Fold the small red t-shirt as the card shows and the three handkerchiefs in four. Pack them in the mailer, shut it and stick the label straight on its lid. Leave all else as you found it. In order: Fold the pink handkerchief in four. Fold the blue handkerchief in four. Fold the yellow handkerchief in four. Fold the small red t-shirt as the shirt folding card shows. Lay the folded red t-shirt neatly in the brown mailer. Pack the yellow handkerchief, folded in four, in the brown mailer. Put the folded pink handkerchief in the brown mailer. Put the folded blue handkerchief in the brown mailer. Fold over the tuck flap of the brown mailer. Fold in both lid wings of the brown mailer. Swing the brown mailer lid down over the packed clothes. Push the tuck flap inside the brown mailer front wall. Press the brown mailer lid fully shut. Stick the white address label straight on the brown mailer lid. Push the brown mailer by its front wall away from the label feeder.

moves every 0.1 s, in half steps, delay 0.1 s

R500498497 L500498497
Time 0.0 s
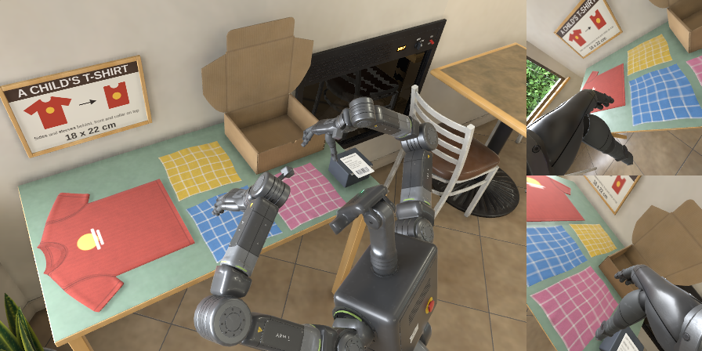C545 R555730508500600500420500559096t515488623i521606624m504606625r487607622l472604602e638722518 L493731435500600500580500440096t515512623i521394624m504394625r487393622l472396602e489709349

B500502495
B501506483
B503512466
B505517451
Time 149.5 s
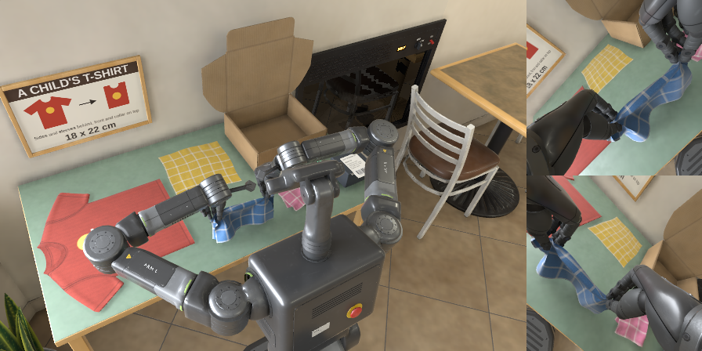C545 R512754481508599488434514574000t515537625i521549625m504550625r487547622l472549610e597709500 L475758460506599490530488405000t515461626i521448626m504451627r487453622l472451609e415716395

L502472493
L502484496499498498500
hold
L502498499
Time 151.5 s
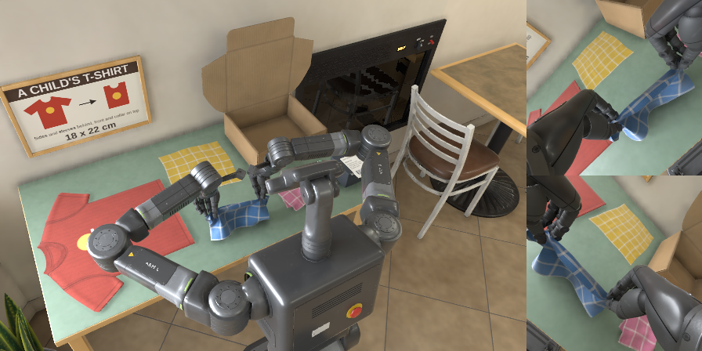C545 R507766488514596475436528571000t515537625i521549625m504550625r487547622l472549610e594716501 L471765467514596475529472409000t515461626i521448626m504451627r487453622l472451609e416721399

R484526527493500495500 L484526527492500494500
R484528527492500494500 L482526529490500495500
R484526527490500495500 L482526529492500497500
R484526530492500497500 L482526529493498495500
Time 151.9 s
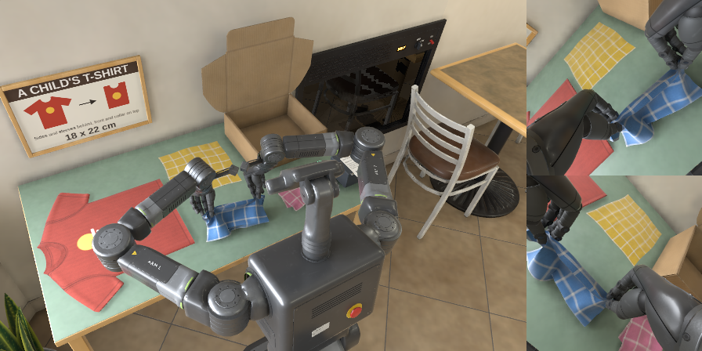C545 R504772494518593469437536569000t515537625i521549625m504550625r487547622l472549610e589719501 L467771473518593468528464411000t515460626i521448626m504451627r487453622l472451609e418725402

R482526529495500497500 L484528527493500495500e509508516
R484526527495500497500 L484526527495500497500
R485524526495500497500 L484522527496500498500
R485520526496500498500 L485522526496500498500
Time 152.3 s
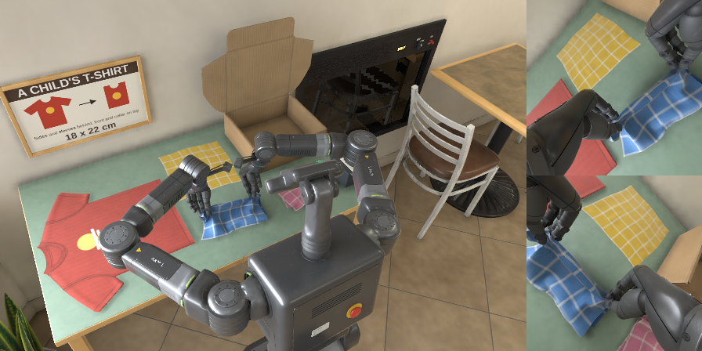C545 R500778501521591464438541567000t515537625i521549625m504550625r487547622l472549610e585723502 L463777479521591464527459413000t515460626i521448626m504451627r487453622l472451609e420727406

R486518523497500497500 L486520523496500498500
R487516522 L487516522
R487512522 L486512520
R489510520 L487510519
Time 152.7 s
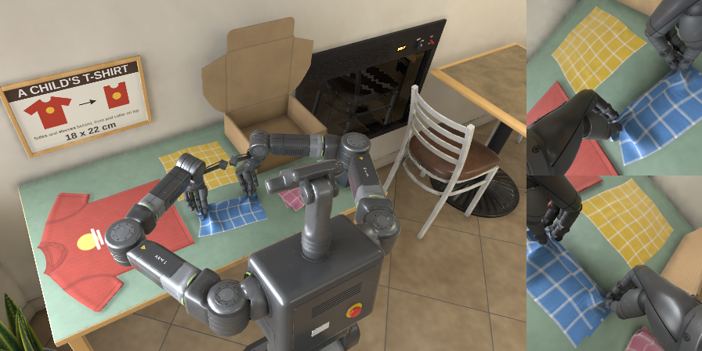C545 R497781506522590463438543566000t515537625i521549625m504550625r487547622l472549610e581725501 L460781484522590462526457414000t515460626i521448626m504451627r487453622l472451609e422729409

R489508518 L489508518
R492506515 L492506515
R495504507 L497502508
Re494494500 L498500501500500500500
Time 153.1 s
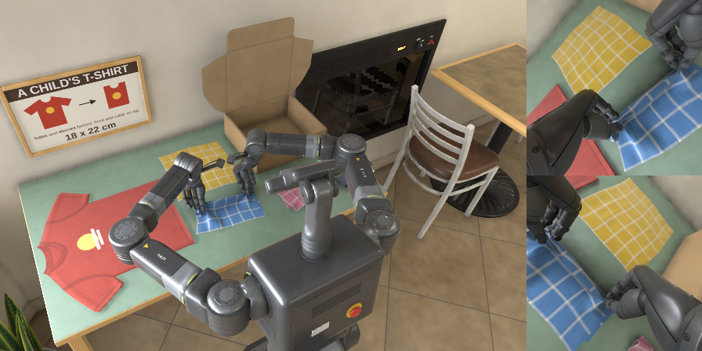C545 R495783509522590463438543566000t515537625i521549625m504550625r487547622l472549610e578726501 L458783488522590462527457414000t515460626i521448626m504451627r487453622l472451609e424730411

hold
hold
R502498499
L502496499
hold
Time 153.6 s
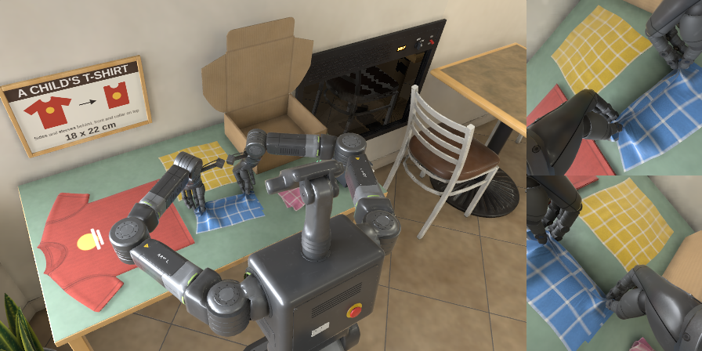C545 R495783509522590463438543566000t515537625i521549625m504550625r487547622l472549610e578725501 L458783488522590462527457414000t515460626i521448626m504451627r487453622l472451609e424730411

hold
L502496499
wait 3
Rt503527488i498486494m500494497r500501500l500501500 Lt501485495i499507497m500505497r500498500l500499501
Rt501515494i499496498m500501499r500507500l499507501 Lt501494497i500500499m500498498r500493501l499494501
Rt499499499i499508501m500510501r500510500l499512500 Lt500504498i500491500m500491498r500491500l499488501
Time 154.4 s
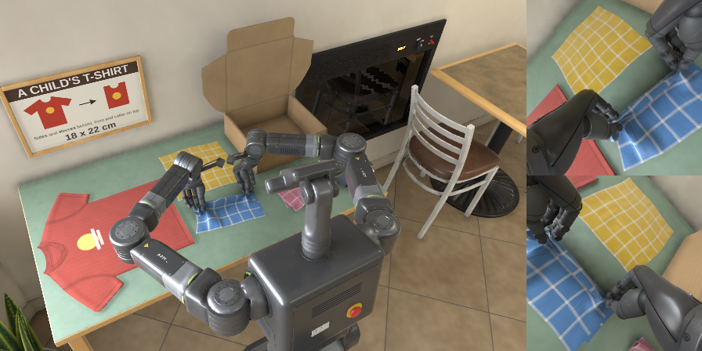C545 R495783509522590463438543566000t516539624i525548625m504548624r487548622l472550610e578725501 L458783488522590462527457414000t515460625i521447626m503451627r487452621l472450609e424730411

Rt500492501i497513501m500512501r500513500l500513500 Lt500509499i500491499m501491498r500488500l500488500
Rt501489501i498512499m500511500r500508500 Lt500510500i500492499m500489500r500490500
Rt500493501i499508499m500505500r500506500l501505499 Li500497500m500494501l501495499
Rt500498500i499502499 Lt500502500
